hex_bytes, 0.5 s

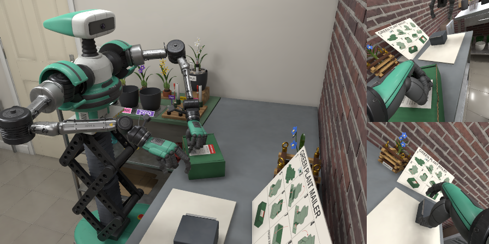R -46 591 823, 31 95 -11, 89 -32 -32, 68, tips 15 5 124, 24 88 126, 6 88 125, -10 40 66, -21 39 59. L 8 712 1120, -19 93 -31, -42 21 88, 0, tips 21 -44 80, 19 -40 121, 6 -43 74, -10 -41 66, -22 -39 60. Base. Camera 1650, -2 45 89, 100 4 0

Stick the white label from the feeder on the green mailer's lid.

8008008008008008004A38008008008008008008008008008008008008008008007EE81182E800800800FFF8008008007F57E5809800800800800800800800800800800800800
